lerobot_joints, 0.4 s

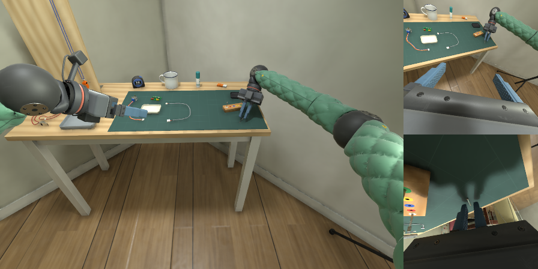R joints 74 27 -74 50 -72 109 -119, 924 -226 24, -54 36 -76, -56 -83 0, 15. L joints 57 67 -44 144 63 -64 -137, 599 186 287, 63 -50 -59, -57 -82 8, 110. Torso joints 591. Camera 148 -1 576, 76 -2 -65, -3 -100 0
{"right_j1.pos": 73.5, "right_j2.pos": 26.7, "right_j3.pos": -73.7, "right_j4.pos": 50.1, "right_j5.pos": -72.2, "right_j6.pos": 108.9, "right_j7.pos": -119.1, "right_grip.pos": 13, "left_j1.pos": 57.2, "left_j2.pos": 66.7, "left_j3.pos": -44.4, "left_j4.pos": 144.2, "left_j5.pos": 63.5, "left_j6.pos": -64.2, "left_j7.pos": -137.2, "left_grip.pos": 100, "t1.pos": 590.6}

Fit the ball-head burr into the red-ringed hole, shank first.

{"right_j1.pos": 73.2, "right_j2.pos": 26.6, "right_j3.pos": -73.8, "right_j4.pos": 49.8, "right_j5.pos": -72.4, "right_j6.pos": 108.6, "right_j7.pos": -119.5, "right_grip.pos": 13, "left_j1.pos": 57.2, "left_j2.pos": 66.7, "left_j3.pos": -44.4, "left_j4.pos": 144.2, "left_j5.pos": 63.5, "left_j6.pos": -64.2, "left_j7.pos": -137.2, "left_grip.pos": 100, "t1.pos": 590.6}
